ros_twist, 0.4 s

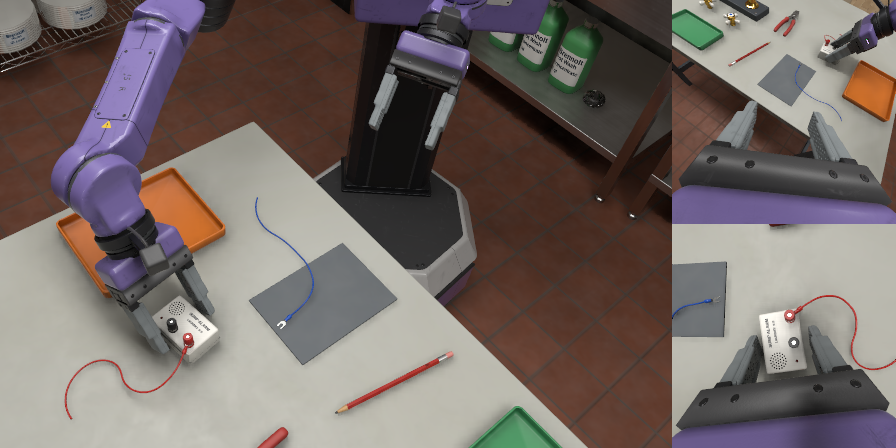R 712 -381 27, 35 40 -85, 75 -66 0, 64. L 479 -101 158, 71 -33 -62, -42 -91 0, 70. Camera 1131 -243 758, -63 6 -78, 1 100 7

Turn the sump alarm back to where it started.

right_twist: {linear: {x: -0.027, y: -0.032, z: 0.084}, angular: {x: 0.00, y: 0.00, z: 0.00}}
right_gripper: {position: 0.064}
left_twist: {linear: {x: 0.000, y: 0.000, z: 0.000}, angular: {x: 0.00, y: 0.00, z: 0.00}}
left_gripper: {position: 0.070}
